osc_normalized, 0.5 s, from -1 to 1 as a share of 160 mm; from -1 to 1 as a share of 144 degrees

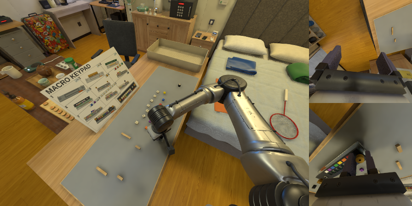R 362 -140 65, 0 0 -100, -7 100 0, 27. L 351 407 337, 0 0 -100, 0 -100 0, 94. Base. Head -30 54. Camera 223 -36 570, 51 -29 -81, -50 -87 0

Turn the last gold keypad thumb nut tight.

[-0.001, 0.001, 0.000, -0.001, 0.000, 0.395, 0.43, 0.000, 0.000, 0.000, 0.000, 0.000, 0.000, -1.00, 0.000, 0.000, 0.000, 0.000, 0.000]
